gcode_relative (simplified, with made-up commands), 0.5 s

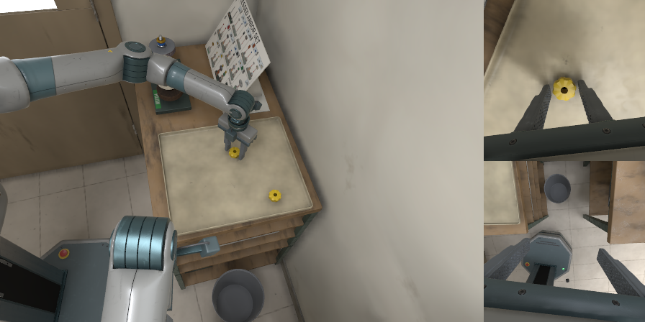R 507 -125 342, 0 0 -100, 0 -100 0, 128. L 691 380 24, 0 0 -100, 76 -65 0, 52. Base. Camera 589 -253 1020, 11 51 -85, 99 -7 8

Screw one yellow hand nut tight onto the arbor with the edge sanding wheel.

T2 G91 G1 X0.6 Y-0.5 Z-0.5 A0.0 B0.0 C0.0 S32.0
